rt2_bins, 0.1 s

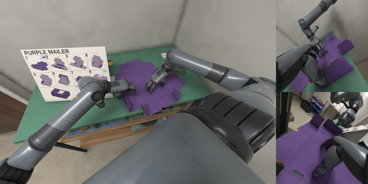R 376 -377 17, 0 1 -100, 12 99 1, 86, tips 17 -4 124, 28 96 126, 6 101 124, -17 99 121. L 406 -175 72, -3 -28 -96, 11 95 -29, 25, tips 16 -19 106, 27 -77 109, 6 -44 75, -13 -40 67. Base. Head -35 55. Camera 106 -40 558, 47 -33 -82, -57 -82 0

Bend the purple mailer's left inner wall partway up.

0 128 128 128 128 128 128 68 128 126 127 128 128 128 128 128 128 128 128 128 129 138 123 137 127 128 184 129 129 129 128 128 128 128 128 128 128 128 128 128 128 128 128 128
